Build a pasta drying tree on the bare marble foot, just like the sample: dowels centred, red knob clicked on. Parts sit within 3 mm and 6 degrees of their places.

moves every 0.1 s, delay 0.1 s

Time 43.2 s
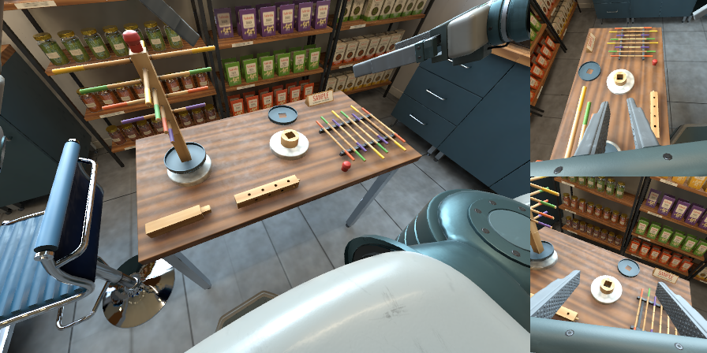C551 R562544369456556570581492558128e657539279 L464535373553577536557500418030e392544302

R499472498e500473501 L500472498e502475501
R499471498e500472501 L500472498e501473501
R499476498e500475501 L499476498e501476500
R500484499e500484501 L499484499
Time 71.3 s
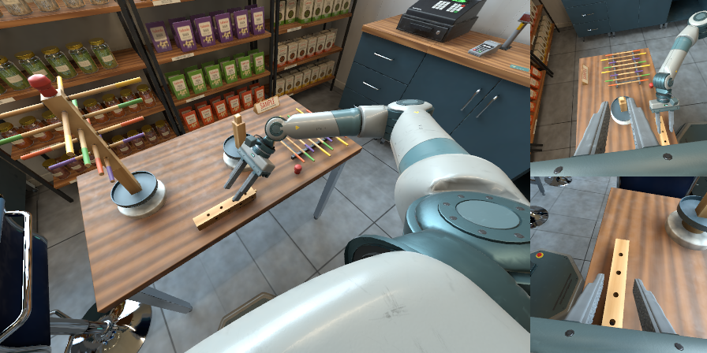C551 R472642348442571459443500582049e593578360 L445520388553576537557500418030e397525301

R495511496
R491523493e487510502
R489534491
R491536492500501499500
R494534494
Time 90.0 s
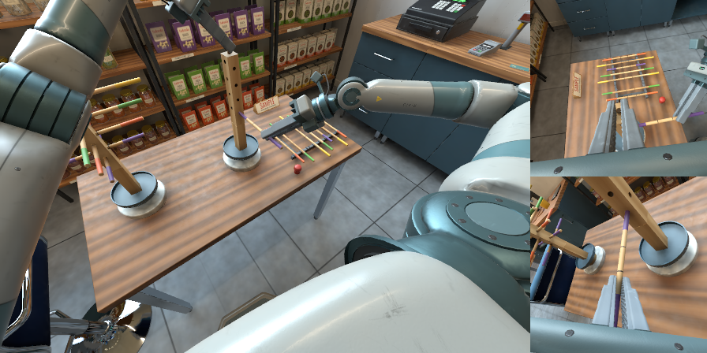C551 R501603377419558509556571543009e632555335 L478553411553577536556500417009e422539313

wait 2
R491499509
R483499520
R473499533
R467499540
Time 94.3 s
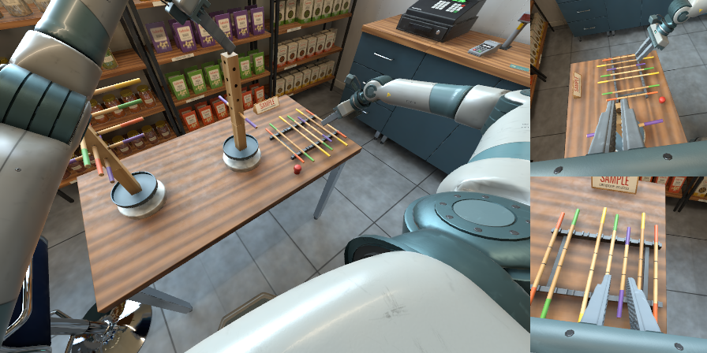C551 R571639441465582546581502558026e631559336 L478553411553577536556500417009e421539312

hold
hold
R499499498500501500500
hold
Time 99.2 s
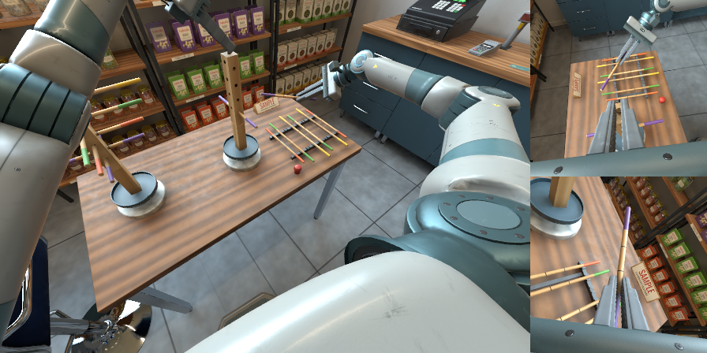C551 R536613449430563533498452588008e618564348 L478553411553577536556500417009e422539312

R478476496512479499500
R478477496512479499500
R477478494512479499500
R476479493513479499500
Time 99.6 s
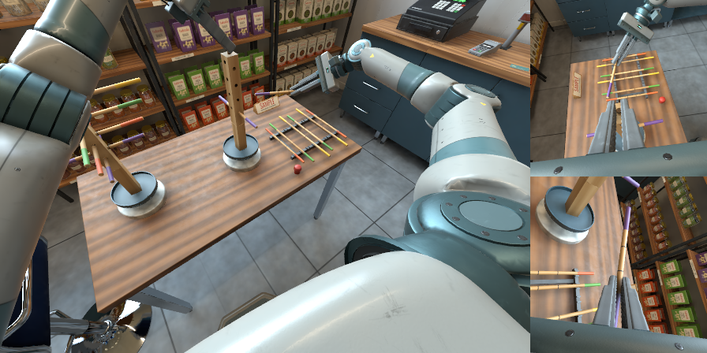C551 R528605448424560524477440577008e612565352 L478553411553577536556500417009e422539312

R474483489512480499500
R473487485510483499500
R473492482506488500500
R474495481503494500500
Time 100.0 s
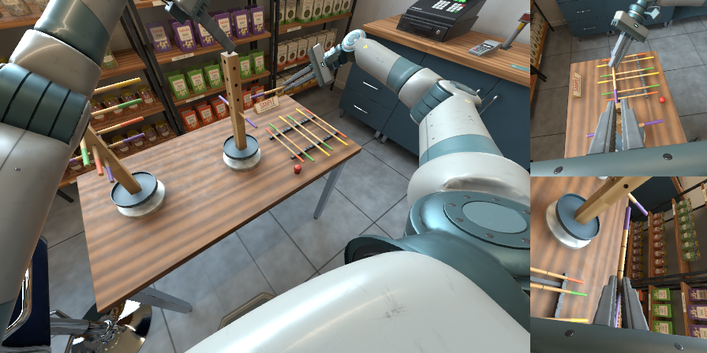C551 R520600445420558514460431560008e606565356 L478553411553577536556500417009e422539312

R480498484
R489498489
hold
hold
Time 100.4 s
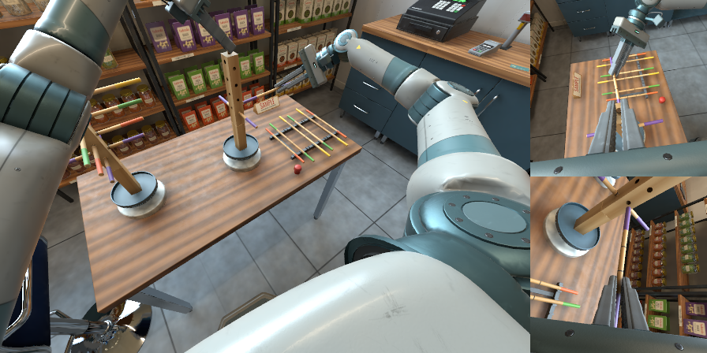C551 R513599440419558511457429556008e606566356 L478553411553577536556500417009e422539312

hold
R498499497500500500509
R497499495
R495499493
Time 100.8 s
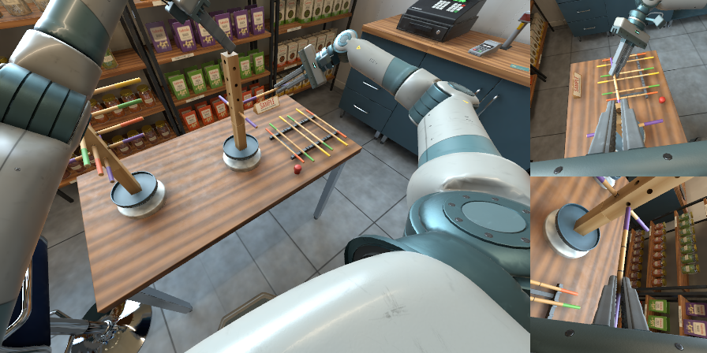C551 R513599440419558511457429556009e606566356 L478553411553577536556500417009e422539312

R493499492
R490499491
R488498490
R491498491
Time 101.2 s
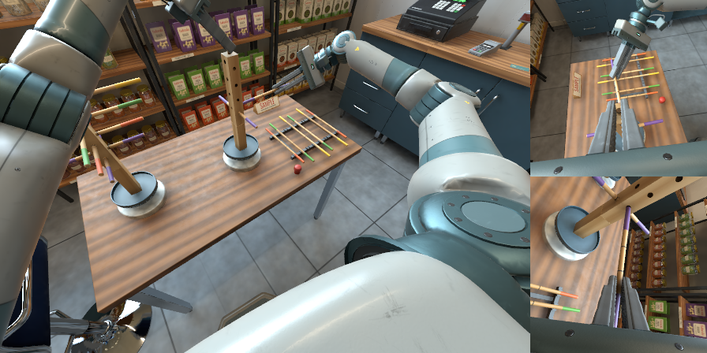C551 R511599438419558511457429556009e607566356 L478553411553577536556500417009e422539312

R495498494
hold
hold
hold
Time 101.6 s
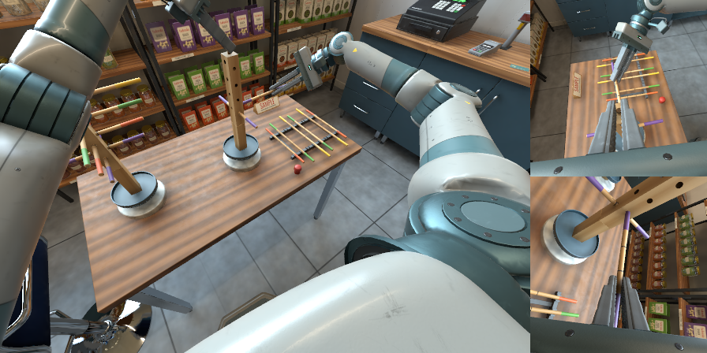C551 R508599436419558511457430556009e607566356 L478553411553577536556500417009e422539312

R489498491
R478498482501500499500e499498501
R466498472e499498501
R459497467e497499502
R456497464e494499504
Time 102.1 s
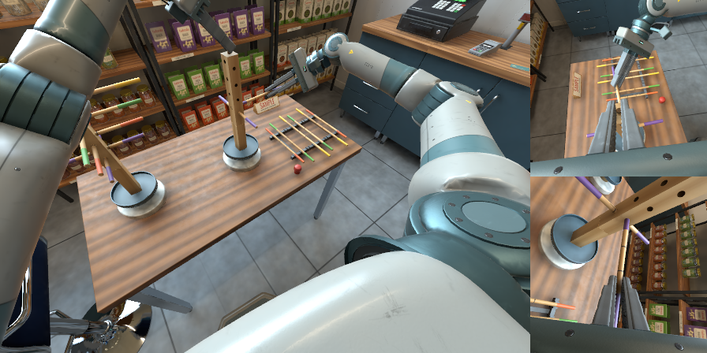C551 R503599432420559511456430556009e607565355 L478553411553577536556500417009e422539312

R456498464
R463499469
R471499475
R483498485
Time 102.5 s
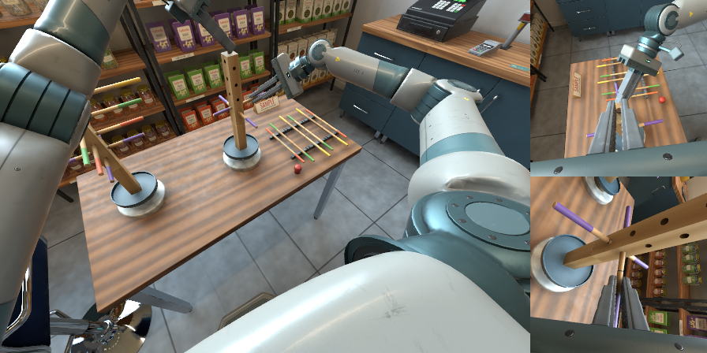C551 R488598421420559511456430556009e606565356 L478553411553577536556500417009e422539312

hold
hold
R499499498
hold
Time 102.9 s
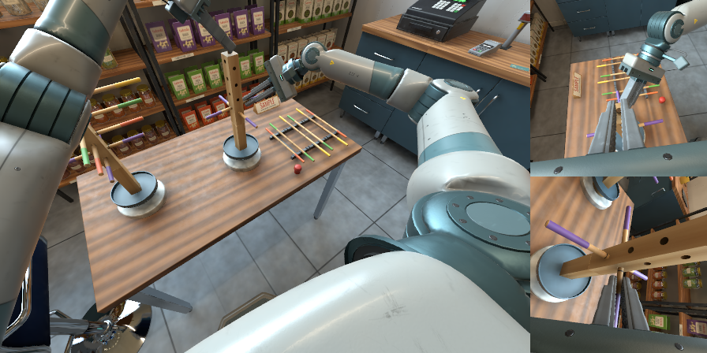C551 R484598417420559511456429556009e605565357 L478553411553577536556500417009e422539312

hold
hold
R500498498500500500517
hold
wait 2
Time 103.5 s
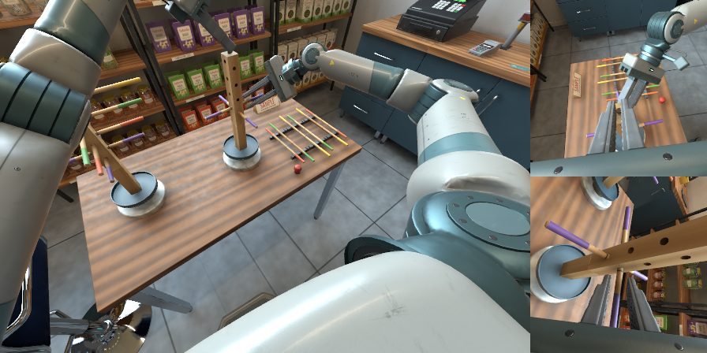C551 R484598417420559511456430556026e605565357 L478553411553577536556500417009e422539312

R504494498
R512485497
R518477497500501500500
R521474496499503500500
R522478497496507500500
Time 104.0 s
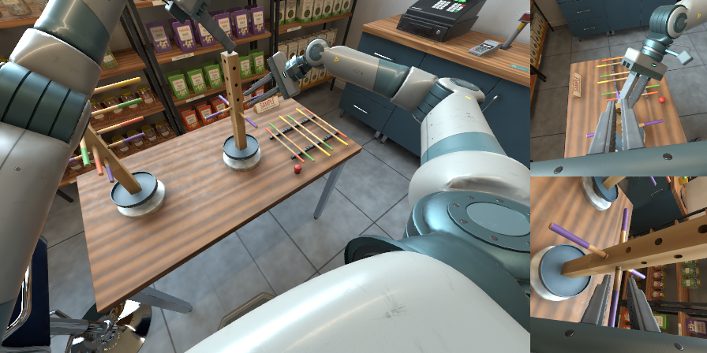C551 R487595417420559511456429556026e608563356 L478553411553577536556500417009e422539312

R523482497493511500500
R524489499491515499500
R523497499490518499500
R521505500489520499500
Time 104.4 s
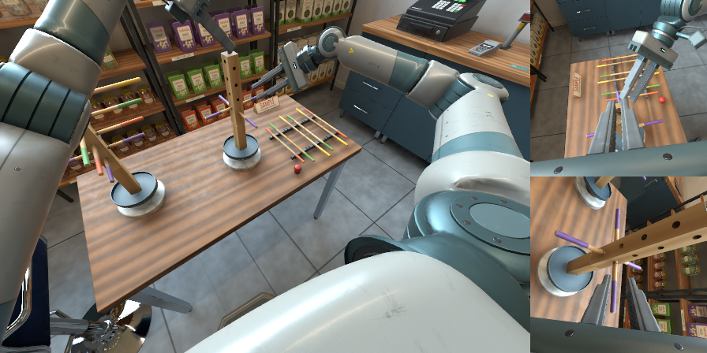C551 R495589416421560516463434565026e614559352 L478553411553577536556500417009e422539312

R519512501488520499500
R517517501488520499500
R516520501489520499500
R515522501489520499500
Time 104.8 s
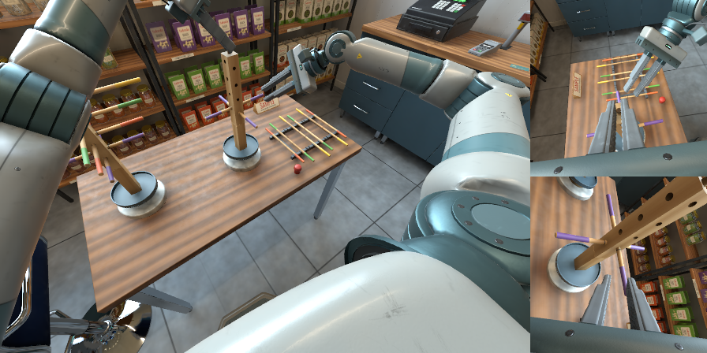C551 R502592417427563526480444580026e619557348 L478553411553577536556500417009e422539313

R515522501489520499500
R515523501489520499500
R514524500489520499500
R514525499489520499500
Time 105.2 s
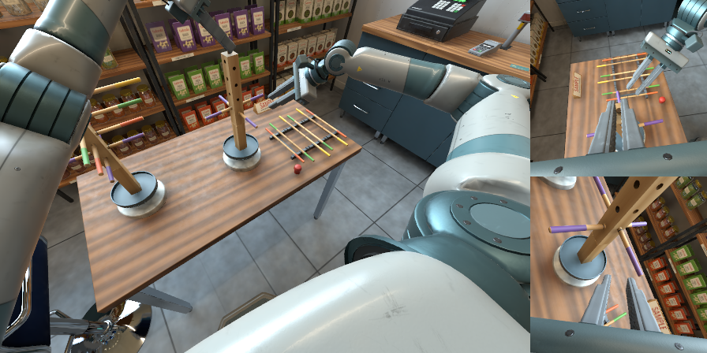C551 R507600418435568533500456590026e621558346 L478553411553577536556500417009e422539313

R515525499489521500500
R516525498489521500500e501501499
R517524498489521500500
R517523497489521500500
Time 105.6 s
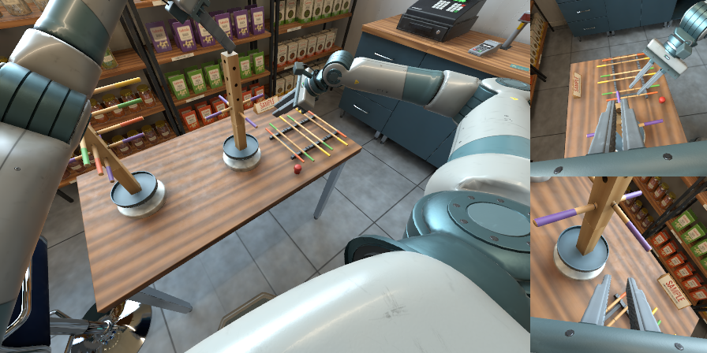C551 R512609418444573539522468592026e622559345 L478553411553577536556500417009e422539312

R518524496489521501500
R519524495490521501500
R521524494490521501500
R522524493490520501500
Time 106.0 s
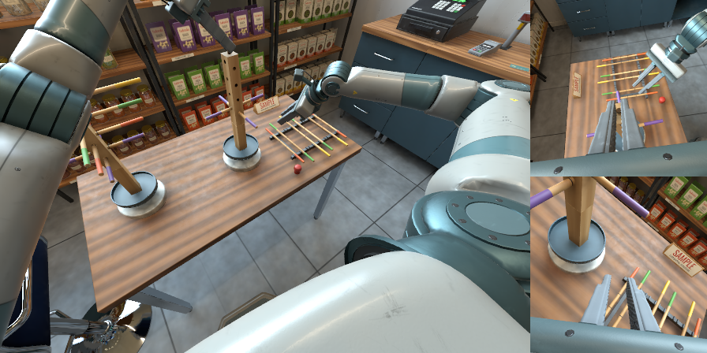C551 R519618417453578542544480587026e623559345 L478553411553577536556500417009e422539313

R523524492490520501500
R522526491490521501500
R522528491490521501500
R519530493491520501500
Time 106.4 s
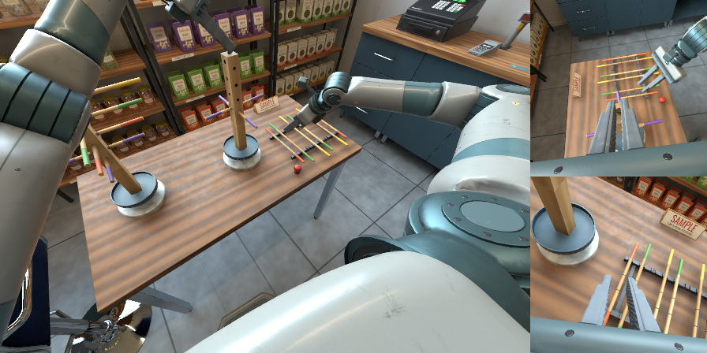C551 R526627415462582543565491576026e625561343 L478553411553577536556500417009e422539313

R515532496492518501500
R508531499494513501500
R502527502496508500500
R498519503
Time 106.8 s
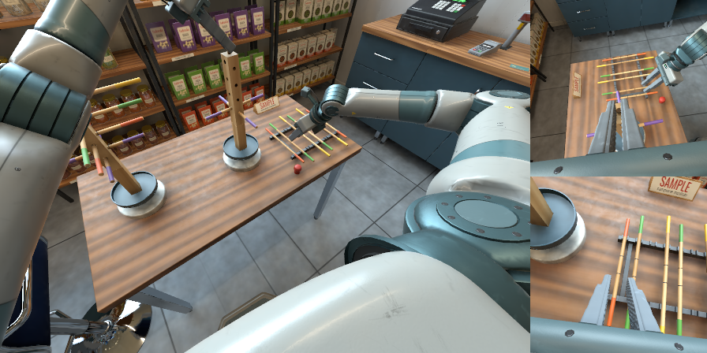C551 R532638414470586541580499561026e624563343 L478553411553577536556500417009e422539313

hold
hold
R500499499500500500500
hold
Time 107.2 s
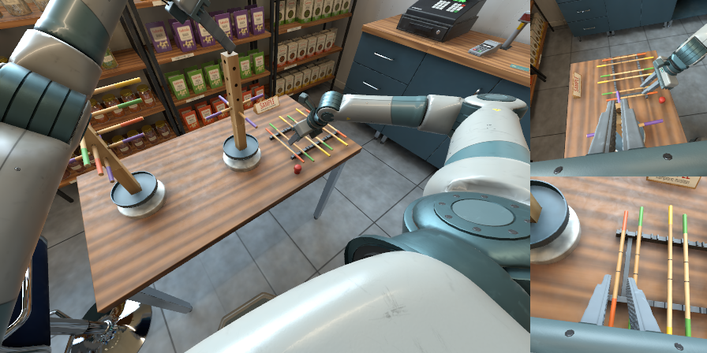C551 R531643415471587541581500558026e622566344 L478553411553577536556500417009e422539312

R500498499
hold
R498504500
R496516503e492506506
R494527505e487511509
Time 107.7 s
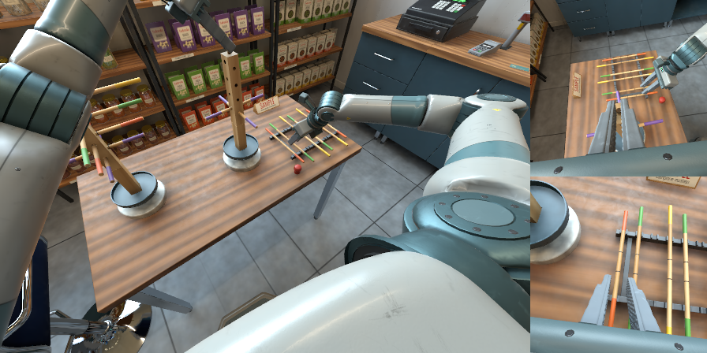C551 R531643415471587541581500558026e622566344 L478553411553577536556500417009e422539313

R493534506e486513509
R494534504500501500500e487516507
R496530502
R498521501
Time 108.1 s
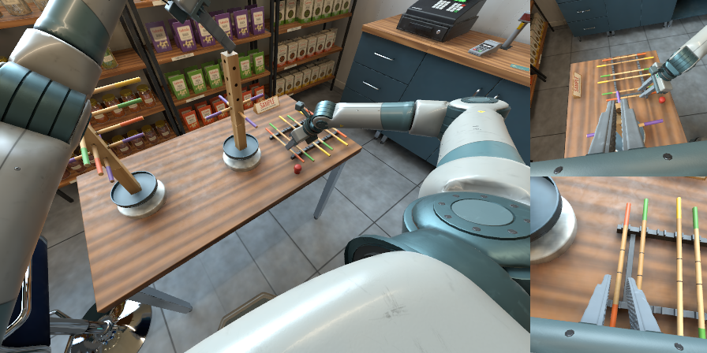C551 R529654417471587540581500558026e618569347 L478553411553577536556500417009e422539312

hold
hold
hold
hold
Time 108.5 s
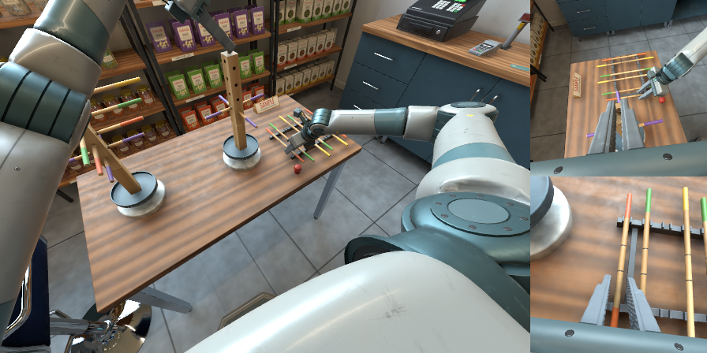C551 R529659418471587541582500558026e617572347 L478553411553577536556500417009e422539312

R500499499500500500474
hold
hold
hold
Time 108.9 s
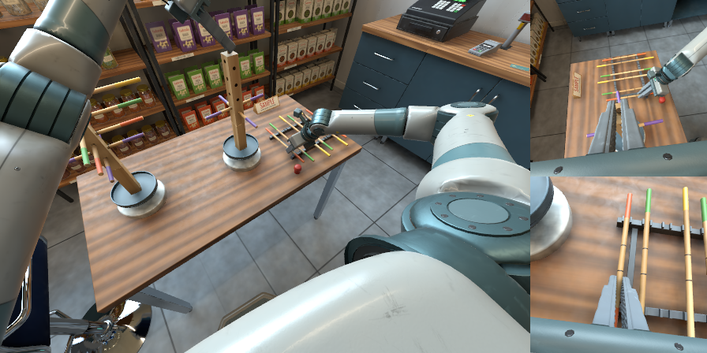C551 R529659418471587541582500558008e617572347 L478553411553577536556500417009e422539313

R500492499
R500481499
R498468496499500502500
R497459491497500504500
R495453480494500507500
